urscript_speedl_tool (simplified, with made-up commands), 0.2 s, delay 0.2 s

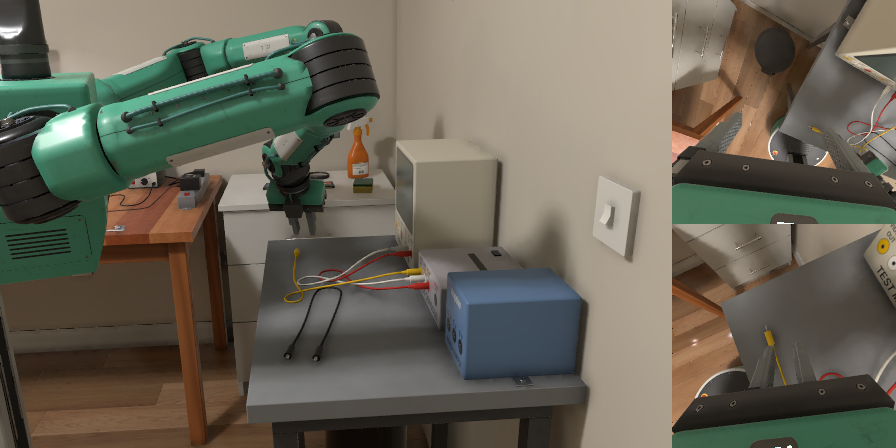R -77 393 1214, 10 86 49, 98 0 -19, 24. L -28 218 1421, 0 100 0, 33 0 -94, 110. Base. Camera 470, -1 30 95, 100 2 0

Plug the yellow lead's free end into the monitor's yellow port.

right: speedl(in_tool([0.010, -0.030, 0.030, 0.10, -0.02, -0.18]), a=5)
right: rq_move(199)
left: speedl(in_tool([0.000, 0.000, 0.000, 0.00, 0.00, 0.00]), a=5)
left: rq_move(0)
set_base([0.000, 0.000, 0.00])
